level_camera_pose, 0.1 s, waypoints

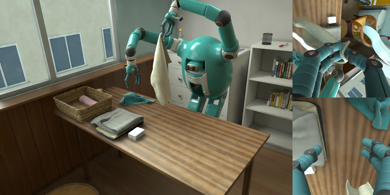R -129 584 1583, -1 100 0, 67 1 74, 78, tips 0 -48 145, 12 47 146, -12 47 146. L 95 237 1492, -43 77 -48, -52 -64 -57, 0, tips 0 10 145, 12 -4 146, -12 -3 146. Base. Camera 1557, -2 40 92, 100 6 0
R468646646499600500567501574078t500500500i500500500m500500500 L524559623457577452448436443000t500500500i500500500m500500500 B500500500

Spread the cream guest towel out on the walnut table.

R468646646499600500566501575079t500499500 Lt500489495i500509497m500507497 B512567500
